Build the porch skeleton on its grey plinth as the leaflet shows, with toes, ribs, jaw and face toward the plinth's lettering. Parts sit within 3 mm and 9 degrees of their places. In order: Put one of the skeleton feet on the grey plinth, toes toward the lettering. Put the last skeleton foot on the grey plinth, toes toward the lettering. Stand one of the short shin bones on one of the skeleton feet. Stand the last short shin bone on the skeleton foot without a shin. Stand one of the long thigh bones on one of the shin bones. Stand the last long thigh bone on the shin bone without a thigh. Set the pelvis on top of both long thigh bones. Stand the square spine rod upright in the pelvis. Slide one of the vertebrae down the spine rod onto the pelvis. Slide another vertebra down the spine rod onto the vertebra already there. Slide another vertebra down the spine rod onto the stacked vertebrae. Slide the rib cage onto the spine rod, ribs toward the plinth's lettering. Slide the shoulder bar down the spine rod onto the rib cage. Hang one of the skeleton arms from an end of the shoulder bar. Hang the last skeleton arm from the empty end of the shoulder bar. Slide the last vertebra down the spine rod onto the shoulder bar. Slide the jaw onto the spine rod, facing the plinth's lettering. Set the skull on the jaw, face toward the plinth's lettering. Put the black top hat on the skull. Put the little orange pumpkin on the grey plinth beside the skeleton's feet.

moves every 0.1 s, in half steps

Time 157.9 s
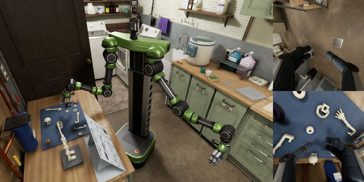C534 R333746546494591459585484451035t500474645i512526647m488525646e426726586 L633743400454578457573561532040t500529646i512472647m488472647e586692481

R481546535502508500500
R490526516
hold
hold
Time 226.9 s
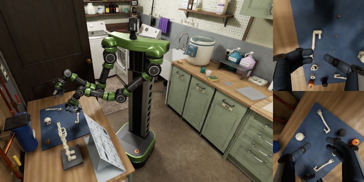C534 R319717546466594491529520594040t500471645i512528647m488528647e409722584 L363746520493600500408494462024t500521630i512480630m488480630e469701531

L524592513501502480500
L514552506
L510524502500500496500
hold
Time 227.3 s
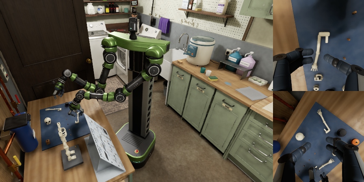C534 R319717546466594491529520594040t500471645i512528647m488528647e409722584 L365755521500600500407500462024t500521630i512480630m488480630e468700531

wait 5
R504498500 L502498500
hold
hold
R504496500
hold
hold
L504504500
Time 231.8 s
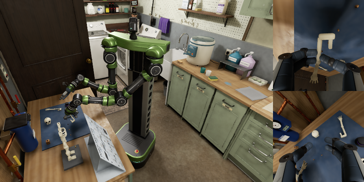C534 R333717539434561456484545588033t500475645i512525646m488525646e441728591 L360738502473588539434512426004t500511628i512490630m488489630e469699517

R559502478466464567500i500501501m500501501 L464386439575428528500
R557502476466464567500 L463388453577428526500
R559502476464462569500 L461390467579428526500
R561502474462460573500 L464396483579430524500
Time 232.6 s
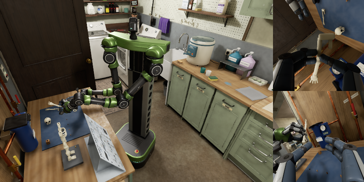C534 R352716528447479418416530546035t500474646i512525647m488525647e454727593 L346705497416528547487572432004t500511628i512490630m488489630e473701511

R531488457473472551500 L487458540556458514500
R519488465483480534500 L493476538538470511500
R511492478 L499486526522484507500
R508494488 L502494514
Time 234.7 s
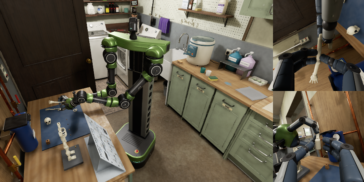C534 R351709512462462416407516534020t500481646i512518647m488518647e438728591 L344700502408513536492585449004t500511628i512490630m488489630e476705516

Rt500505500i500494500m500494500
Rt500505500i500494500m500494500
Rt500505500i500494500m500494500
Rt500501499i500498499m500498499
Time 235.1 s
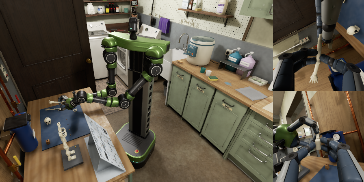C534 R351709512462462416407516534011t500484646i512513648m488513647e438728591 L344700502408513536492585449004t500511628i512490630m488489630e476705515

Rt500510495i500493496m500493496
Rt500518491i500486493m500486493
Rt500524488i500482492m500482492
Rt500522489i500482492
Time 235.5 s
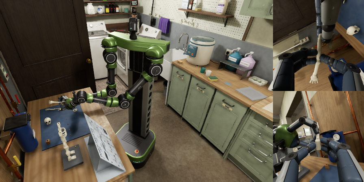C534 R351709512462462416407516534008t500486645i512512646m488512646e438728591 L344700503408513536492585449004t500511628i512490630m488489630e476705516

hold
hold
Lt500496498i500504498m500504498
Lt500500501i500501500m500501500
Lt500502500i500499500m500499500
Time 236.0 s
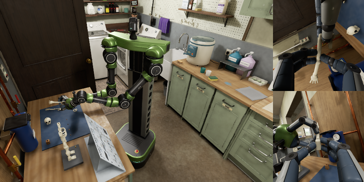C534 R351709512462462416408516534008t500487644i512512646m488512646e438728591 L344700502408513536492585449006t500512629i512489630m488489630e476705516

Lt500503500i500497500m500497500
Lt500503499i500496499m500496499
Lt500507500i500492500m500492500
Lt500507500
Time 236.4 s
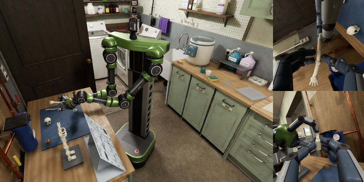C534 R351709512462462416407516534008t500487644i512512646m488512646e438728591 L344700502408513536492585449016t500517629i512484630m488483630e476705515

Lm500496501
hold
hold
L510498500
L520496495
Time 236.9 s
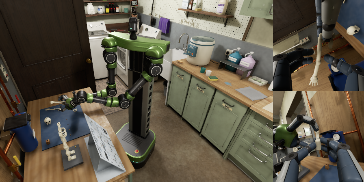C534 R351709512462462416407516534008t500487644i512512646m488512646e438728591 L345700502408513536492585448023t500521629i512481630m488481631e476705516

R500494502502502506500 L550494489500498500500t500508500i500491500m500491500
R492488502504504514500 L586492482498496498500
R482478499509510532500t500520490m500482491 L622498483498494496500
R472464493514516556500 L648508488496492496500i500497500
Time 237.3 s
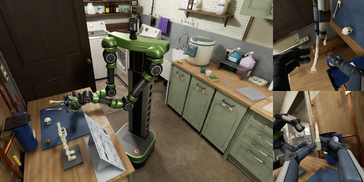C534 R349707511463460416408505538008t500487644i512512646m488512646e437728590 L359700499407515533495585448039t500529629i512472631m488473631e484711516

R464454485520518577500 L662522497494488494500m500499500
R461446479525520593500 L666532505494486494500
R463446473527518601500 L668542509494486492500
R467446469529514605500 L666550509494486492500
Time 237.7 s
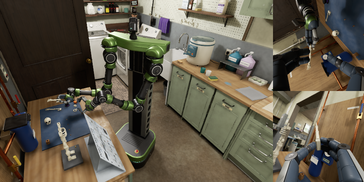C534 R343699508477455413423454544008t500487644i512512646m488512646e426726587 L386705500405519525502583444040t500529629i512472631m488472631e505722522

R471446465529510607500 L666556509492486492500
R477446463531506607500 L664562509492486492500
R483450458531502607500 L660570509494486492500
R489450456531498607500 L656576510494486492500
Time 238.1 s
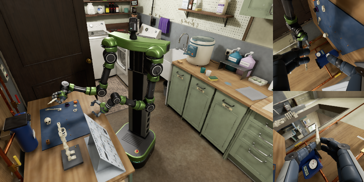C534 R339691501500464407468412534008t500487644i512512646m488512646e413723583 L412716501405525517511580442040t500529629i512472631m488472631e530727532

R493452452533494607500 L650578510494486494500
R499454448533490607500 L640576510494486494500
R504454444533486607500 L618566509494490494500
R510456438535482605500 L586552506496492496500
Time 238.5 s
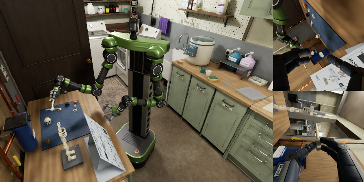C534 R339684492522489403526405517008t500487644i512512646m488512646e402718577 L434728502405529509518578440040t500529629i512472631m488472631e556725544

R516458434537480605500 L554534502
R524460427537478603500 L528518501
R532462421539474601500
R542464413541470601500
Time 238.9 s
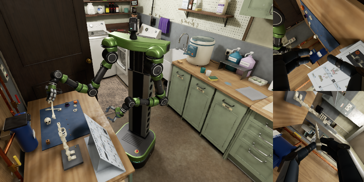C534 R343679480531526409574433506008t500487644i512512646m488512646e394711566 L439732502405529507519577440040t500529629i512472631m488472631e562722548

R551464405545466597500
R561466398549464595500
R571470390553462591500
R581474382558458584500
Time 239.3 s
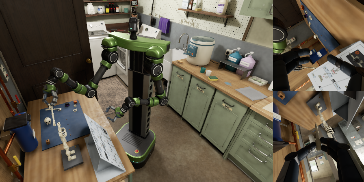C534 R352675463524565428597478512008t500487644i512512646m488512646e394702547 L439732502405529507519577440040t500529629i512472631m488472631e563722548

R588478373566456578500t500519491i500481491
R594482371574454570500
R597490377580456558500
R591500389581460544500
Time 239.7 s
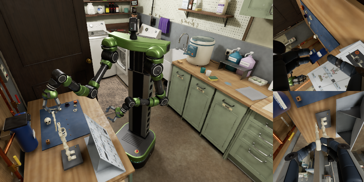C534 R367674442507594467594505535008t500487644i512512646m488512646e404687523 L439732502405529507519577440040t500529629i512472631m488472631e563722548

R576508414573468530500
R554516442555478518500
R531518469534486509500
hold
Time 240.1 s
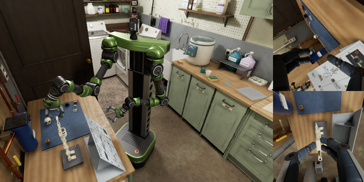C534 R376677433499600498588502548008t500487644i512512646m488512646e413672510 L439732502405529507519577440040t500529629i512472631m488472631e563722548

R504504498506498502500
hold
hold
hold
hold
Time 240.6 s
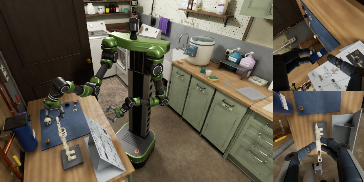C534 R376677432499600500587501548008t500487644i512512646m488512646e414670509 L439732502405529507519577440040t500529629i512472631m488472631e563722548

hold
R498500504 L498500504
hold
R498500504 L498500504
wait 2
R500500504502500498500
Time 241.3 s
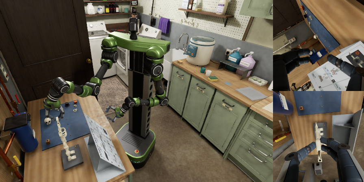C534 R375677433499600500588501548008t500487644i512512646m488512646e414671509 L439732502405529507519577440040t500529629i512472631m488472631e563722548

R498502502504498494500
R496504502506496492500
R494504502506496490500
R496504502504496492500
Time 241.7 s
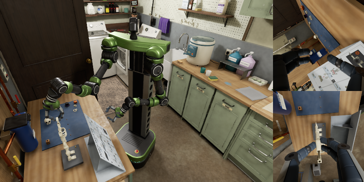C534 R375678433503600502587497550008t500487644i512512646m488512646e412669509 L439732502405529507519577440040t500529629i512472631m488472631e563722548

R498504502502498494500
R500506502
R500506502
R500508502
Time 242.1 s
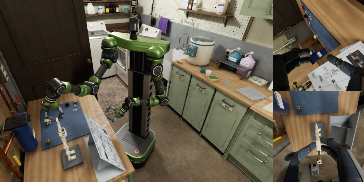C534 R375679433505600503586494550008t500487644i512512646m488512646e411668509 L439732502405529507519577440040t500529629i512472631m488472631e563722548

R500510504
R500508504
hold
R500500502
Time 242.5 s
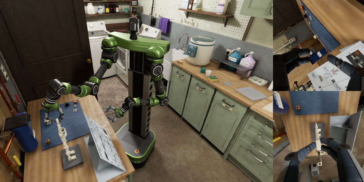C534 R374681433505600503586494550008t500487644i512512646m488512646e411669509 L439732502405529507519577440040t500529629i512472631m488472631e563722548

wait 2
R502500502
R502506502
R502510502502500500500
R502512502
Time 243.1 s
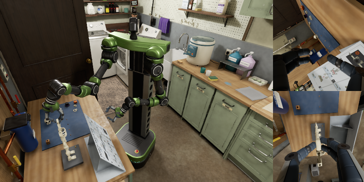C534 R375682433505600504586494550008t500487644i512512646m488512646e412670509 L439732502405529507519577440040t500529629i512472631m488472631e563722548

R502512502502502502500
R502512502t500518492i500480490m500481491
R502510502
R502506502
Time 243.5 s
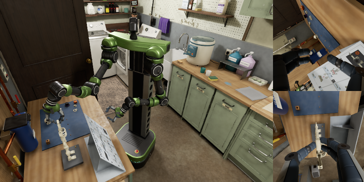C534 R375684433505600505587494550008t500487644i512512646m488512646e412670510 L439732502405529507519577440040t500529629i512472631m488472631e563722548

hold
hold
hold
Rt500510496i500490496m500490496
Rt500501500i500499500m500499500
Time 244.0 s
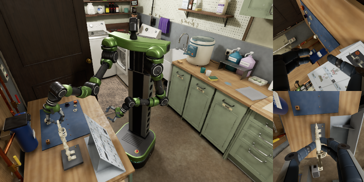C534 R375684433504600504587494550008t500486644i512512646m488512646e412671510 L439732502405529507519577440040t500529629i512472631m488472631e563722548

Rt500499500i500501500m500501500
Rt500498500i500503500m500503500
Rt500497499
Rm500502500
